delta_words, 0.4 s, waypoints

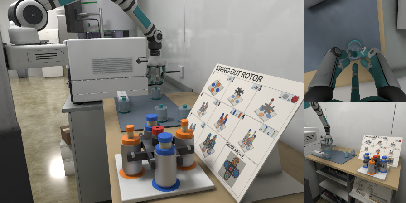R 13 264 1390, 0 100 -1, 86 1 50, 31, tips 0 -23 147, 22 -7 146, 13 19 146, -14 19 146, -22 -7 146. Base. Camera 376, -1 27 96, 100 3 0

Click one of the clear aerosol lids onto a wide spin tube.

R left 1 down 20 near 1 tipaway 1 close 1t500500500i500500500m500500500r500500500l500500500
